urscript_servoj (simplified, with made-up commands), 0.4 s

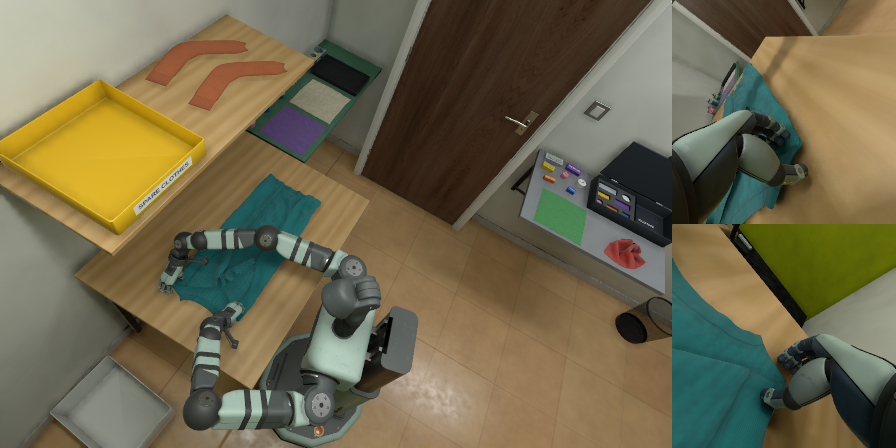R joints 98 7 48 39 20 -52 -94, 651 -63 17, -1 0 -100, 27 96 -1, 41, tips 12 13 104, 18 66 106, 3 66 106, -11 66 102. L joints 113 24 55 110 20 -21 -98, 400 -14 21, 0 -4 -100, 20 98 -4, 40, tips 13 -13 104, 18 -66 105, 3 -65 105, -11 -67 102. Torso joints 629. Base. Camera 201 387 1429, -2 -55 -83, -95 -26 20
right: servoj([1.7133, 0.1240, 0.8296, 0.6747, 0.3476, -0.8991, -1.6340])
right: rq_move(127)
right: set_thumb([0.012, 0.013, 0.104])
right: set_index([0.018, 0.066, 0.106])
right: set_middle([0.003, 0.066, 0.106])
right: set_ring([-0.011, 0.066, 0.102])
left: servoj([1.9687, 0.4214, 0.9598, 1.9123, 0.3487, -0.3596, -1.7166])
left: rq_move(128)
left: set_thumb([0.013, -0.013, 0.104])
left: set_index([0.018, -0.066, 0.105])
left: set_middle([0.003, -0.065, 0.105])
left: set_ring([-0.011, -0.067, 0.102])
set_torso([0.629])
set_base([0.000, 0.000, 0.0000])

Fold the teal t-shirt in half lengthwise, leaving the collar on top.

right: servoj([1.7094, 0.1233, 0.8299, 0.6731, 0.3456, -0.8968, -1.6336])
right: set_ring([-0.011, 0.067, 0.102])
left: servoj([1.9627, 0.4182, 0.9560, 1.9044, 0.3454, -0.3614, -1.7234])
left: set_index([0.018, -0.065, 0.105])
left: set_ring([-0.011, -0.066, 0.102])
set_base([0.000, 0.000, 0.0002])
